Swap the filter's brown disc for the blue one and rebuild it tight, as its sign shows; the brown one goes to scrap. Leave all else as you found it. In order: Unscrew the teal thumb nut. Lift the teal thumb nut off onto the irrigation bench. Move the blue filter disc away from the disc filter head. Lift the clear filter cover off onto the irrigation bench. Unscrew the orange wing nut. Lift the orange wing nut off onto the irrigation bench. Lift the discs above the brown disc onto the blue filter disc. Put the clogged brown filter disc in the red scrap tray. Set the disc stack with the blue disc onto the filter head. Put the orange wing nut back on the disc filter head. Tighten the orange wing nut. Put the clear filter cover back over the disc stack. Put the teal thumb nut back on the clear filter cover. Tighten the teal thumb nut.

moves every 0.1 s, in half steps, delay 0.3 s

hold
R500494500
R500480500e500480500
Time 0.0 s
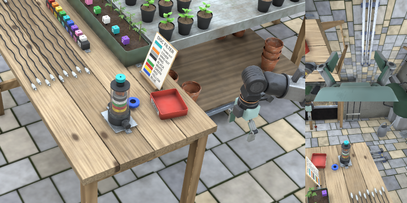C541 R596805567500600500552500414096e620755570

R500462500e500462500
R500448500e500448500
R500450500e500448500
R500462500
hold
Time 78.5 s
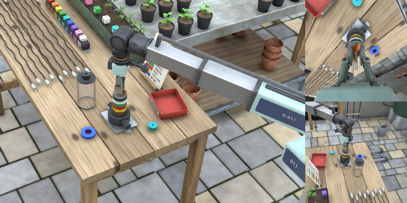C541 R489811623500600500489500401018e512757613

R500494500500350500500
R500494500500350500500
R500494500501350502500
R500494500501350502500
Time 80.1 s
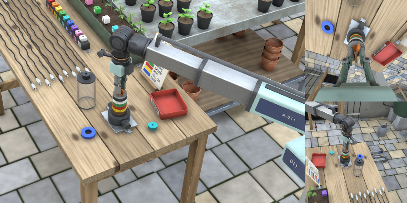C541 R489811623501600500553500585018e512757613

R500494500500500500514
hold
hold
hold
R500502500500528500534
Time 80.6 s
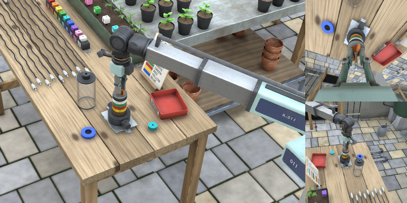C541 R489811623500600500553500585018e512757613

R500500500500574500500
R500500500500620500500
R500500500500644500500
R502502499500654500500
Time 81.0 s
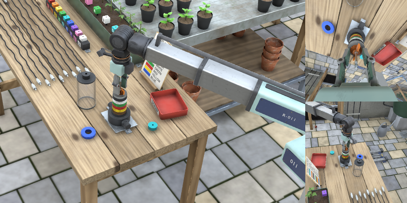C541 R489810623500600500553500585035e512756613

R500502500500656500500
R500502500500658500500
R500500500500658500500
R500500500500656500500
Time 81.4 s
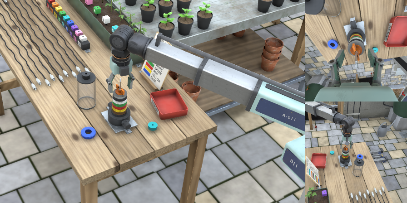C541 R489810623500600500597500526066e512756613

R500500500500656500500
R500500500500656500500
R500500500500658500500
R500500500500658500500
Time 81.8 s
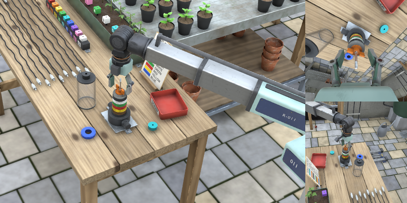C541 R489811623500600500581500441066e512757613

R500500500500658500500
R500502500500656500500
R500502500500656500500
R500502500500656500500
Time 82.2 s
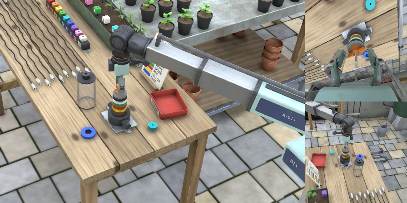C541 R489811623500600500504500400066e512757613

R500500500500658500500
R500500500500658500500
R500500500500658500500
R500500500500656500500
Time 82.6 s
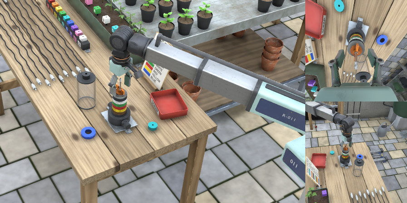C541 R489811623500600500425500434066e512757613

R500500500500656500500
R500500500500656500500
R500500500500658500500
R500502500500658500500
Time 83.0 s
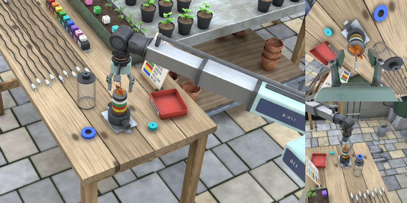C541 R489811623500600500402500517066e512757613

R500502500500658500500
R500502500500640500500
R500500500500608500500
R500500500500570500460
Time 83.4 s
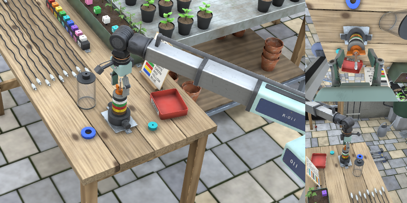C541 R489811623500600500452500588066e512757613

R500500500500536500460
R500500500500514500460
R500500500500504500460
R500500500500500500460
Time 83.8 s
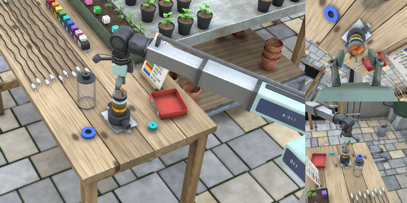C541 R489811623500600500518500598066e512757614

R500500500500500500477
hold
hold
R500500500502474499500
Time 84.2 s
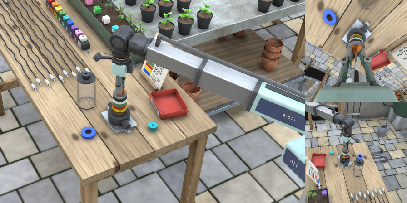C541 R489811623500600500524500597019e512757614

R500500500500430500500
R500498500500386500500
R500498500500362500500
R500498500501352502500
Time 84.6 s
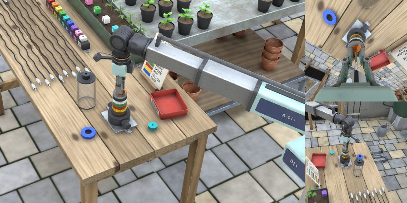C541 R489811623500600500522500598018e512757614

R500498500501350502500
R500498500500350500500
R500498500500350500500
R500498500500350500500
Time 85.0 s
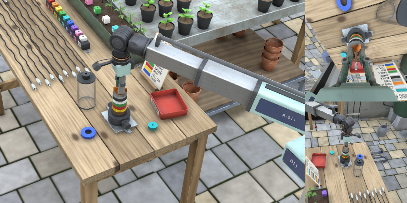C541 R489811623500600500454500589018e512757613

R500498500500350500500
R500496500500350500500
R500496500500350500500
R500496500500350500500
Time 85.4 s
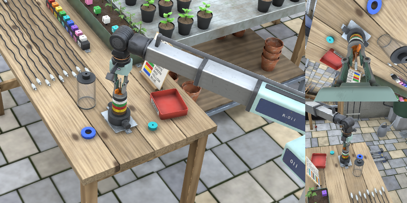C541 R489811623500600500403500524018e512757613

R500496500500350500500
R500496500500350500500
R500496500500350500500
R500496500500350500500
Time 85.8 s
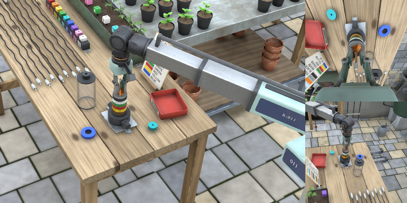C541 R489811623500600500418500443018e512757613

R500496500500350500500
R500494500500350500500
R500494500500350500500
R500494500500350500500
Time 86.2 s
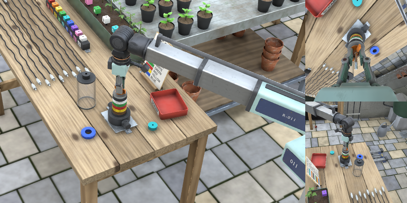C541 R489811623500600500489500401018e512757613

R500494500500350500500
R500494500500350500500
R500494500500350500500
R500494500500350500500
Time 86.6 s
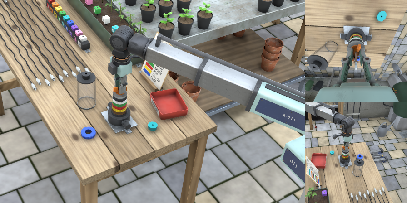C541 R489811623500600500568500426018e512757613

R500494500500350500500
R500494500500350500500
R500492500500350500500
R500492500500374500500
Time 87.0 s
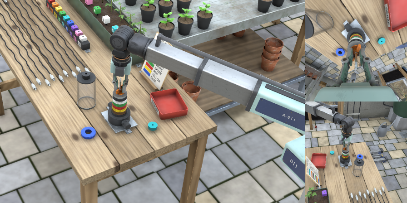C541 R489811623500600500600500502018e512757613

R500492500500420500500
hold
hold
hold
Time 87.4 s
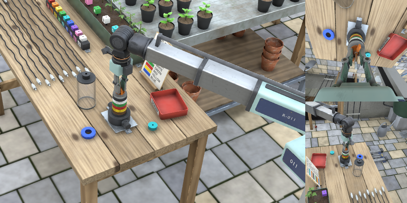C541 R489811623500600500572500569018e512757613

hold
R500494500500500500514
hold
hold
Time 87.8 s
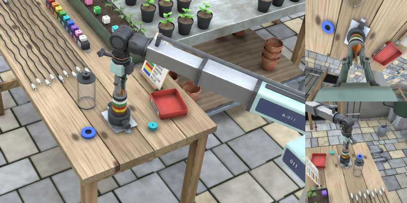C541 R489811623500600500553500585018e512757613

hold
R500502500500508500534
R502500499500546500500
R500500500500592500500
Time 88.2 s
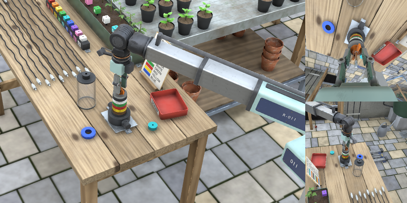C541 R489810623500600500553500585032e512756614

R500502500500626500500
R500502500500642500500
R500502500500646500500
R500502500500646500500
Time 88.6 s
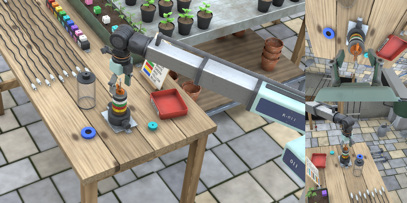C541 R489810623500600500576500565066e512756613

R500500500500646500500
R500502500500646500500
R500500500500648500500
R500500500500648500500
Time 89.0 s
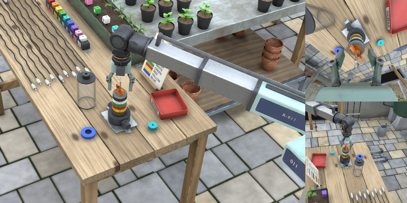C541 R489810623500600500599500489066e512756613

R500500500500648500500
R500500500500646500500
R500502500500646500500
R500502500500646500500
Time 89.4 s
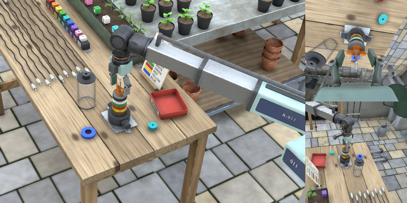C541 R489811623500600500558500419066e512756613

R500502500500648500500
R500500500500642500500
R500500500500610500500
R500500500498574501460
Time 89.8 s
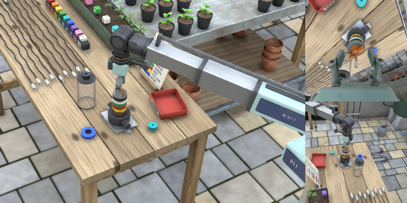C541 R489811623500600500489500401066e512757613

R500500500498536501460
R500500500500516500460
R500500500500504500500
R500500500500500500460
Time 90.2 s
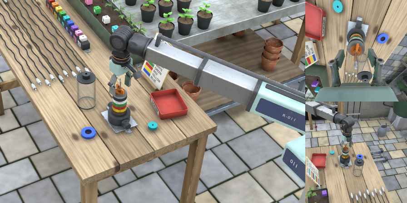C541 R489811623500600500427500432066e512757613

R500500500500500500471
hold
hold
R500500500500492500500
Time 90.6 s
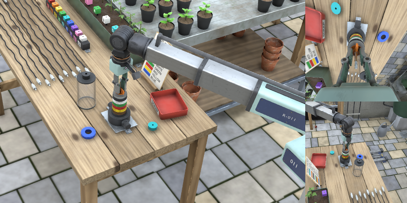C541 R489811623500600500425500434019e512757613

R500500500500452500500
R500500500500406500500
R500500500500372500500
R500498500500356500500
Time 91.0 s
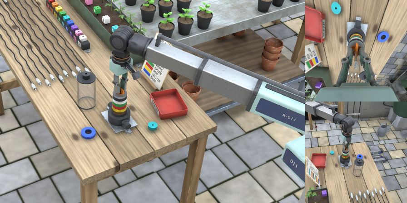C541 R489811623500600500426500433019e512757613

R500498500500352500500
R500498500500350500500
R500498500500350500500
R500498500500350500500
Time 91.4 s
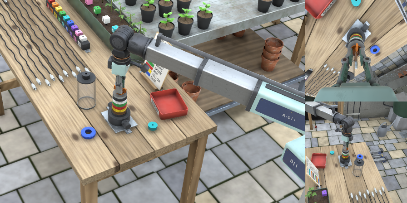C541 R489811623500600500486500401019e512757613

R500496500500350500500
R500496500500350500500
R500496500500350500500
R500496500500350500500
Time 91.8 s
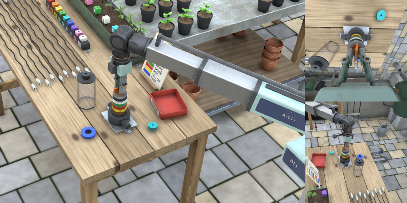C541 R489811623500600500565500424019e512757613

R500496500500350500500
R500494500500350500500
R500494500500350500500
R500494500500358500500
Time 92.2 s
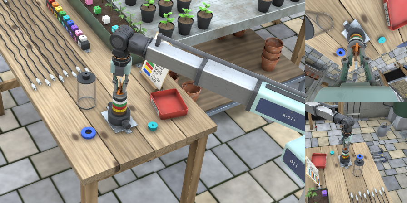C541 R489811623500600500600500499019e512756613

R500494500500398500500
R500494500500444500500
hold
hold
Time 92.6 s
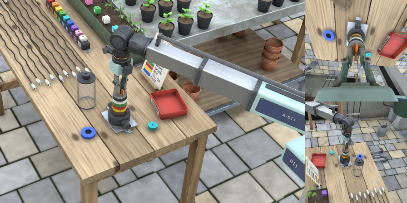C541 R489811623500600500568500573019e512756613

hold
hold
hold
R500484500
R500464500
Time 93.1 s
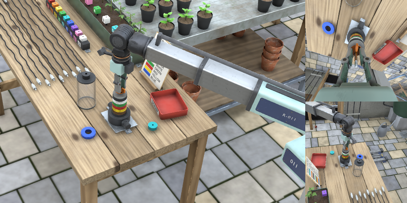C541 R489810623500600500556500583019e512756613

R500434500
R500412500
R499400503500504500500
R498402508500510500500
R497430521500512500500
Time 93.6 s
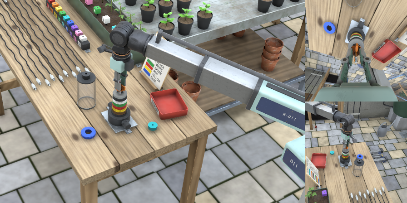C541 R489805623500600500556500583019e512752613

R493464536500512500500
R490514554500514500500
R487554571500518500500
R484592582500522500500
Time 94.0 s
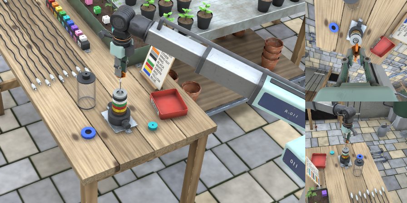C541 R489789624500600500559500581019e511738615

R483614583500524500500
R482628581500524500500
R482632579500522500500
R482636574503522501500
